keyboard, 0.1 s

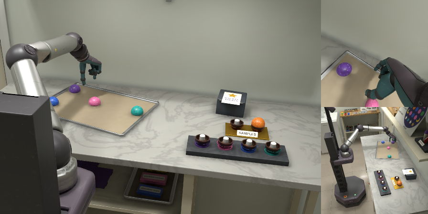R -298 673 1613, 0 100 0, 47 0 88, 42, tips 15 7 125, 15 86 125, 6 43 74, -10 40 66, -21 39 60. Base. Camera 763, 2 45 90, 100 -4 0

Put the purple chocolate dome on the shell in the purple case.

> a18 f5 w11
